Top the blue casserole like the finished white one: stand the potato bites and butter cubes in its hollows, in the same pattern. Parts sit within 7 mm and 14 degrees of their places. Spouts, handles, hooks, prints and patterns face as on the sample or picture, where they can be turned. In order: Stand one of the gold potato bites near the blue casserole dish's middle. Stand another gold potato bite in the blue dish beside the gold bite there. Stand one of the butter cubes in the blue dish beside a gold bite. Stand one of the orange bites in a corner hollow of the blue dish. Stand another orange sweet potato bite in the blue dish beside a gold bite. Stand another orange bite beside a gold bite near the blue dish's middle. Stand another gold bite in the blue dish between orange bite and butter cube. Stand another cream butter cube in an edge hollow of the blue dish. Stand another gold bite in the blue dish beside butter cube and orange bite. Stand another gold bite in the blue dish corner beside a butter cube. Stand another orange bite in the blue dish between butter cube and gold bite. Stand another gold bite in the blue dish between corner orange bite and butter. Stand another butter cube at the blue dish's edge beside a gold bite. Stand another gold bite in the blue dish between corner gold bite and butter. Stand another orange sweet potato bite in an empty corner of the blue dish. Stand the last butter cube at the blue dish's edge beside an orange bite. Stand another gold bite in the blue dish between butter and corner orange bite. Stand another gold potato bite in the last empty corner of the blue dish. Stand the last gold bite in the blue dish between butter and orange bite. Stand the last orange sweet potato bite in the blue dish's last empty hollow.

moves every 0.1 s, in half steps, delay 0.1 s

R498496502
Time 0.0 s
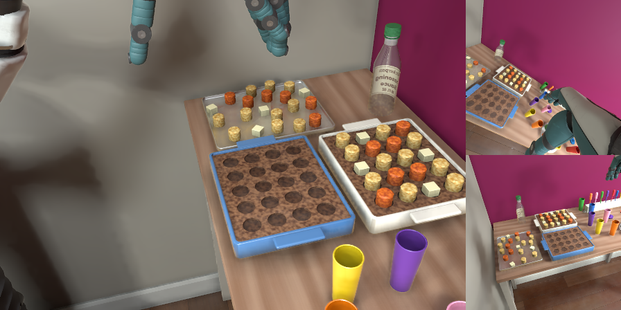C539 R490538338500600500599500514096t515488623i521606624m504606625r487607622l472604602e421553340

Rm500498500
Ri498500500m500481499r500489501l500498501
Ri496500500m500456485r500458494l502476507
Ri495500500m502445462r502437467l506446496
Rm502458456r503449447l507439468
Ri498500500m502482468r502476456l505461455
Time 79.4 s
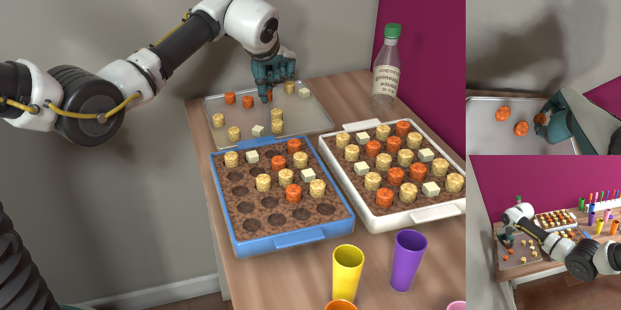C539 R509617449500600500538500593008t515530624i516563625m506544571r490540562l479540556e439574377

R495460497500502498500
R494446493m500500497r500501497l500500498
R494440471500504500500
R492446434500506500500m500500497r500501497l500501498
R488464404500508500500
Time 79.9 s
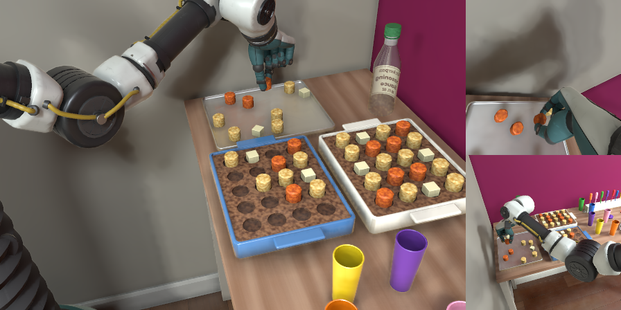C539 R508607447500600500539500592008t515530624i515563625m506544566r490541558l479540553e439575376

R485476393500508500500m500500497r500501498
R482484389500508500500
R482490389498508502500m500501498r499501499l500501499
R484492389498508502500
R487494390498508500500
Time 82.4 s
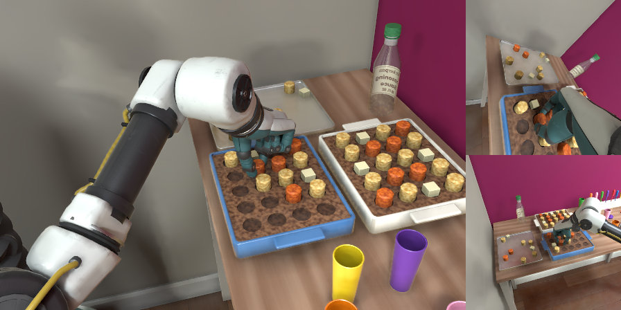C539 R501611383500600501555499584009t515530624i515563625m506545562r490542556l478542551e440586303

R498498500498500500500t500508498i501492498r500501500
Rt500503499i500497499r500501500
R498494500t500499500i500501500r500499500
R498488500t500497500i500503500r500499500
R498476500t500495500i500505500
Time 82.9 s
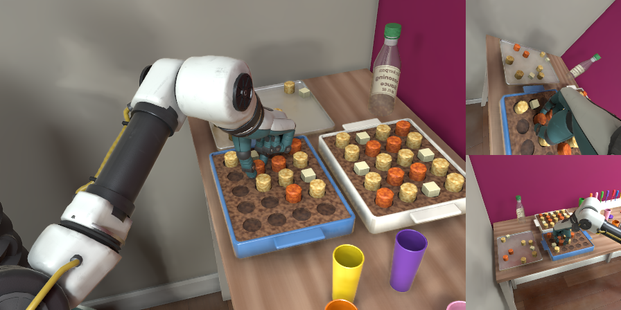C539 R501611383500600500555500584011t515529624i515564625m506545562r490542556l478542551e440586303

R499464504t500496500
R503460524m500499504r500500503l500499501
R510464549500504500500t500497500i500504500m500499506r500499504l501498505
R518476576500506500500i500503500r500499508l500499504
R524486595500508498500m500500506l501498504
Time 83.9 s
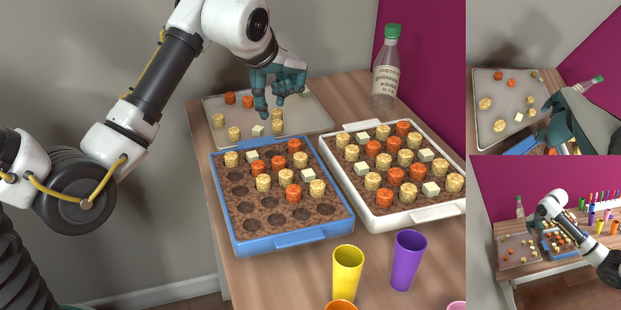C539 R510602419499600500562501578021t515522624i515572625m506544573r490541566l479539558e439587356

R525496599500510498500l500500501
R522498583l500500501
R515496562502506498500
R509498533
hold
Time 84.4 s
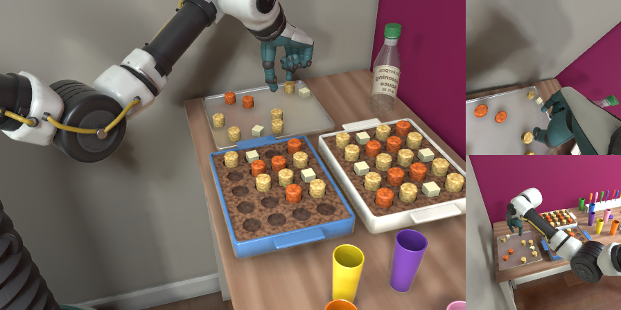C539 R515602438499600500566501575021t515522624i515572625m506544574r490541566l478539559e440577372

hold
R498496498
hold
B502496505
B506484518
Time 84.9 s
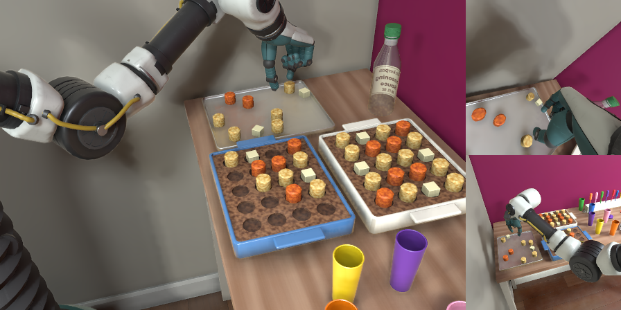C539 R516602439500600500566500575021t515522624i515572625m506544574r490541566l478539559e440577374

B512470534
B517459545
B518457548
B515463541
B509477526
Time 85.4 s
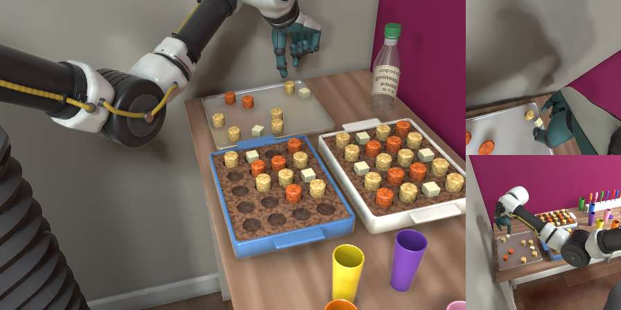C539 R523603455499600500554501584021t515522624i515572625m506544574r490541566l478539559e456577379

hold
hold
R490490500500500498500
hold
hold
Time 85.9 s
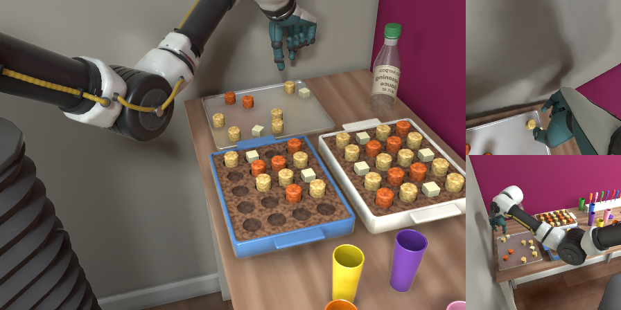C539 R520602457500600500553500585021t515522624i515572625m506544574r490541566l478539559e457577381

hold
hold
hold
R494496499
hold
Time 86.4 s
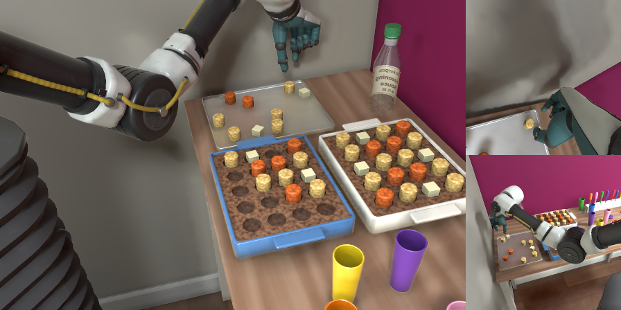C539 R521602457500600500553500585021t515522624i515572625m506544574r490541566l478539559e457577380

hold
R498514500
R498532500
R496546499
R498546498
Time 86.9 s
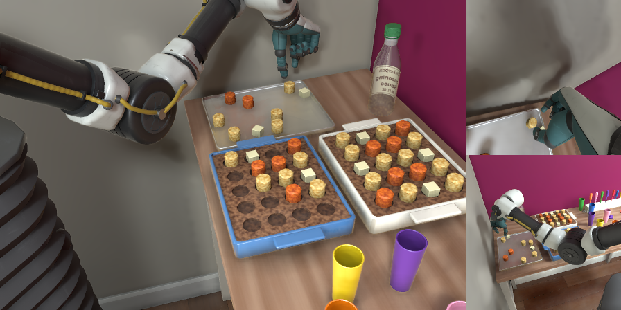C539 R521608457500600500553500585021t515522624i515572625m506544574r490541566l478539559e457578379

R498540498
R498528498t500504500i500495500
R498516498t500512500i500488500
R498508498t500506500i500493500
R498502500t501505499i501495499m500500499r500500499
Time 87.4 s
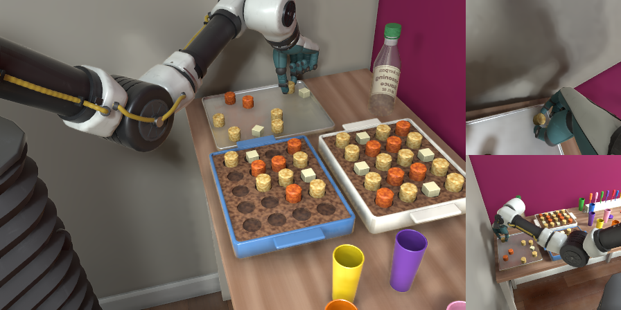C539 R521616457500600500553500585011t515529624i515565626m506544574r490541566l478539559e456579378

Rt501509497i501492497m500500497r500500497l501501498
Rt501512497i501490497
Ri501490497m500500497r500500497l501501497
Rm500500497r500500497
R496492499m500500497l500500498
R496482499502500500500t501510497m500500497r500500497l500500498
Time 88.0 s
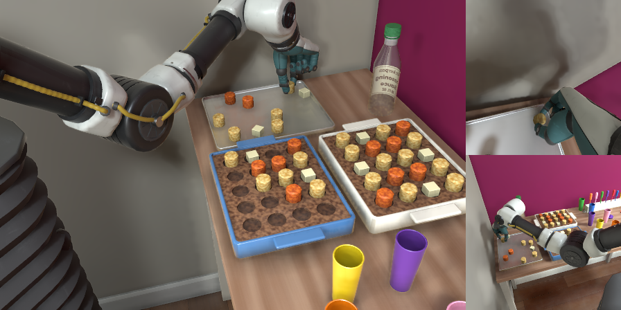C539 R521616457500600500553500585009t515530624i515563625m507544571r490541562l479540556e456579378

R496466499m500500497l500500498
R497448495
R493440475m500500497r500501497l500501498
R486446442500502500500
R479460412m500500497l500501498
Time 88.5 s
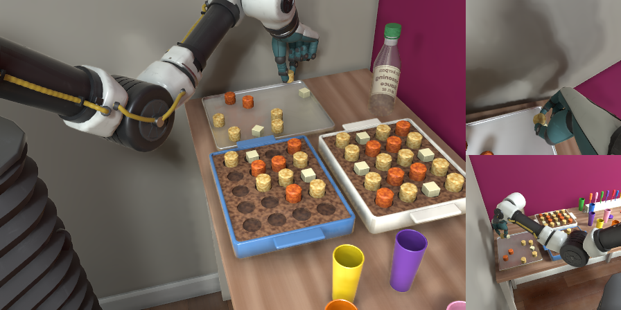C539 R521608455500600501553499585009t515530624i515563625m507544566r490541559l479540553e456580378

R478472398
R476482395m500501498r500501499l500501499
R476490395
R476494395
R476496395
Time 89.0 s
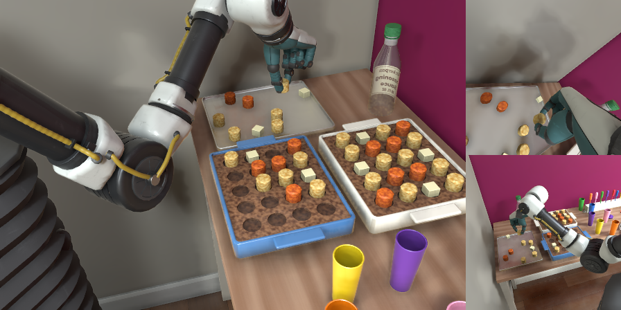C539 R515601430501600501554499584009t515530624i515563625m507545563r490542557l478542551e456591357

R476498395498502500500
R476498395
R477500403
R481502418
R484506442
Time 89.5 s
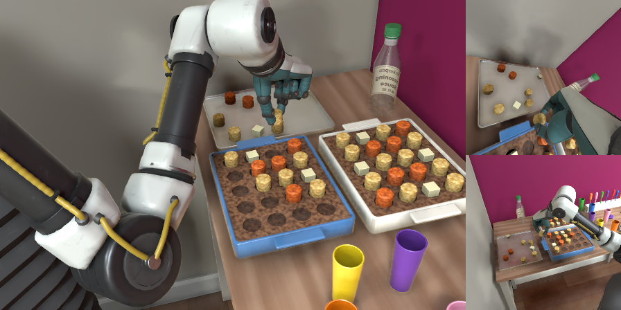C539 R510602403501600500555499584009t515530624i515563625m507545563r490542556l478542551e462593322

R488508464
R492508481
R496502493
hold
hold
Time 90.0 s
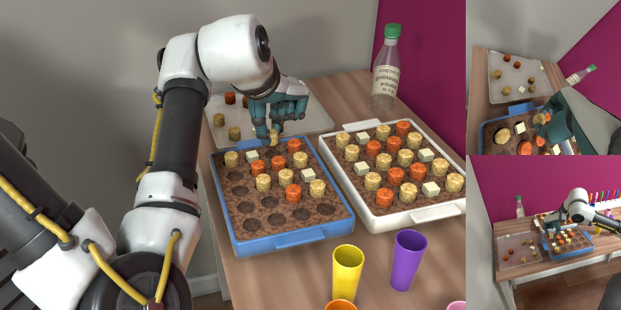C539 R507604394500600500555500584009t515530624i515563625m507545563r490542556l478542551e467585304

hold
R500512500
R502526502
R500530502
R498522500
